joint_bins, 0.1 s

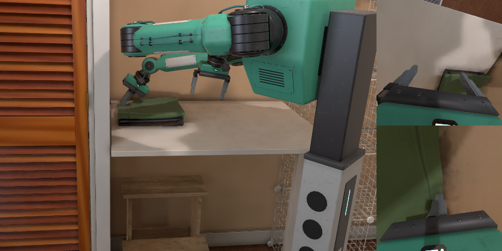R joints 66 6 -77 39 75 -43 68, 845 -10 56, 43 39 -82, 50 65 57, 0. L joints 80 7 -96 110 67 -91 64, 442 -82 170, 20 2 -98, 63 76 15, 110. Torso joints 771. Base. Camera -573 1282 620, 59 -74 -33, -77 -64 5

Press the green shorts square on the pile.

127 127 128 126 128 129 128 9 128 128 128 128 128 128 128 255 128 128 128 128
